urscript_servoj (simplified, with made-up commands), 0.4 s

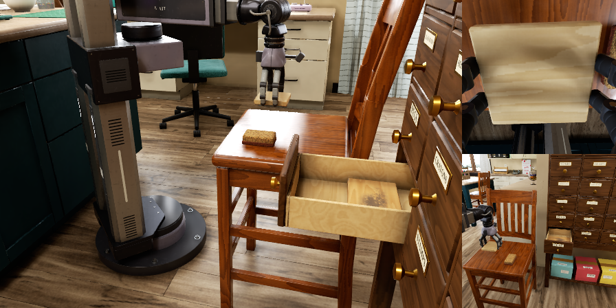R joints 61 15 24 0 -90 74, 300 -454 725, 0 0 -100, -71 -70 0, 95, tips 18 -57 148, 18 54 147, -18 54 147, -18 -56 147. Torso joints 641. Camera -382 -1395 1069, 45 79 -42, 87 -50 -1
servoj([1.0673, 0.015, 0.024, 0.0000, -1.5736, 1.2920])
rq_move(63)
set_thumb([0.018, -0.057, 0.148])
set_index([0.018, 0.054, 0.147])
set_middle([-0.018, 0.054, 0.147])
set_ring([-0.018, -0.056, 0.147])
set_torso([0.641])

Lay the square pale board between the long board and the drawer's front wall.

servoj([1.1885, 0.055, 0.063, -0.0027, -1.5726, 1.1708])
rq_move(92)
set_thumb([0.018, -0.046, 0.149])
set_index([0.018, 0.034, 0.147])
set_middle([-0.018, 0.033, 0.147])
set_ring([-0.018, -0.031, 0.147])
